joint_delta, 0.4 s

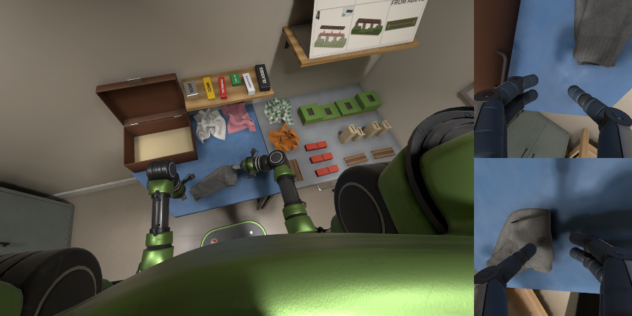R joints 6 -15 93 65 -72 86, 402 -108 43, 14 36 -92, -32 -87 -38, 45, tips 0 -32 146, 12 30 147, -12 30 147. L joints -9 -13 110 9 -113 29, 389 181 91, 35 11 -93, -89 -28 -37, 40, tips 0 29 145, 12 -28 147, -12 -28 146. Torso joints 756. Base. Camera 90 -14 939, 40 -10 -91, -24 -97 0

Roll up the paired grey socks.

R548496526487449500502t500499500i500501500m500501500 L484537467602503710499t500499500i500501500m500500500
